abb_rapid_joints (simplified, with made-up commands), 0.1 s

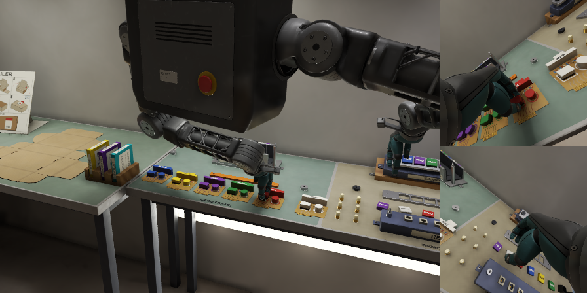R joints -16 82 -11 127 49 -39 30, 423 -327 173, 0 0 -100, 94 35 0, 36, tips 15 21 124, 24 72 125, 6 73 125, -10 40 66. L joints 23 23 -92 113 -21 -101 103, 291 15 34, 13 3 -99, -96 -26 -13, 14, tips 15 -30 124, 24 -58 125, 6 -59 125, -10 -43 56. Torso joints 440. Base. Camera -686 -541 650, 74 55 -38, 60 -80 0
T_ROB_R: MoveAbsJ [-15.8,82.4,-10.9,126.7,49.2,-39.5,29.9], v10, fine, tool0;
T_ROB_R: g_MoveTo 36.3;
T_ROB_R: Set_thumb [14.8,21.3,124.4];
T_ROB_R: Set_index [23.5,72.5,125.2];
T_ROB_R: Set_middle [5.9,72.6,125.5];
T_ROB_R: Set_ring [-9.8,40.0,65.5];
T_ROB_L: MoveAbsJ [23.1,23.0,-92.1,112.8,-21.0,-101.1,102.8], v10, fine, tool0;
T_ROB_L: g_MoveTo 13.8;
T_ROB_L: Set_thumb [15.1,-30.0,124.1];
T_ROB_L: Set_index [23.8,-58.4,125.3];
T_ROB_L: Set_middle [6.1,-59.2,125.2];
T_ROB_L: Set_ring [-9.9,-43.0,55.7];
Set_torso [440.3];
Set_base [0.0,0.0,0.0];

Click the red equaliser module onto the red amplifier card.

T_ROB_R: MoveAbsJ [-15.8,82.4,-10.9,126.7,49.2,-39.4,29.9], v10, fine, tool0;
T_ROB_R: Set_thumb [14.7,21.4,124.4];
T_ROB_R: Set_index [23.5,73.0,125.1];
T_ROB_R: Set_middle [5.8,72.9,125.0];
T_ROB_R: Set_ring [-9.8,40.4,65.5];
T_ROB_L: MoveAbsJ [23.1,23.6,-91.9,111.9,-20.9,-99.9,103.1], v80, fine, tool0;
T_ROB_L: g_MoveTo 0.0;
T_ROB_L: Set_thumb [17.0,-49.0,117.9];
T_ROB_L: Set_index [21.9,-48.8,121.7];
T_ROB_L: Set_middle [5.6,-50.8,121.7];
T_ROB_L: Set_ring [-9.8,-42.6,55.7];
